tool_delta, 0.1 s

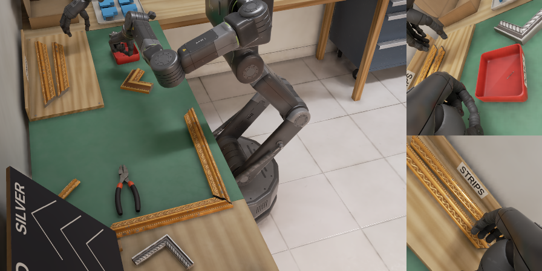R -520 996 1693, -4 100 5, -84 -1 -54, 60, tips 15 9 124, 20 84 126, 4 84 125, -13 85 122, -27 86 109. L -316 1043 1580, 1 100 0, 80 0 -60, 0, tips 18 -39 106, 19 -50 107, 7 -44 65, -10 -42 57, -21 -42 52. Base. Camera 1109, 0 69 73, 100 0 0

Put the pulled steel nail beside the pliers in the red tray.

R479444490501504492501t500500500i500501500m500500500r500500500l500500500 L536454501501500500501t501496498i501503498m500500500r499500500l500500500 B500500500
